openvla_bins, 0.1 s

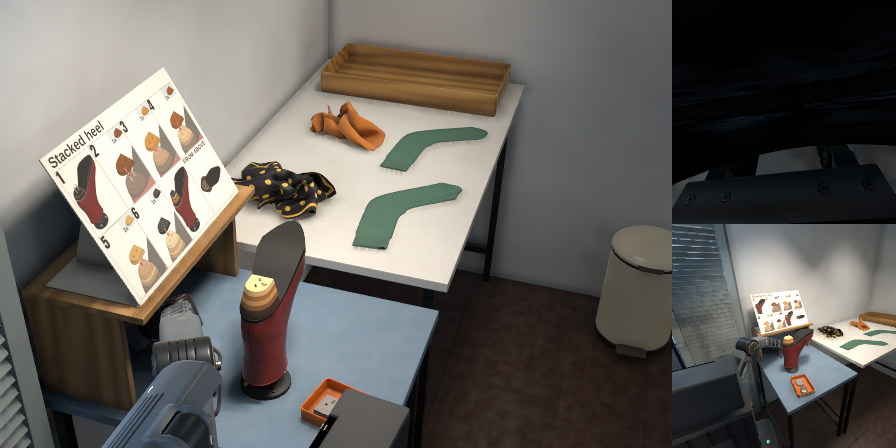R -450 224 1761, -79 24 57, -41 49 -77, 55. Base. Camera 1159, 1 -84 -53

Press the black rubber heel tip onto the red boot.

128 128 128 128 128 128 41 128 128 128
